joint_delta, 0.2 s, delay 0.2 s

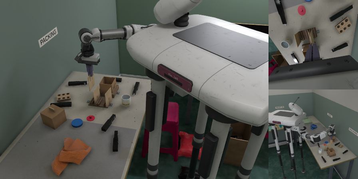R joints 39 105 -80 110 -73 93 -56, 673 142 203, 1 0 -100, 78 63 1, 1. Torso joints 614. Base. Camera -415 649 915, 66 -49 -57, -60 -80 -2

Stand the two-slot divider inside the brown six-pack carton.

R573512547466525549404499 B500500500
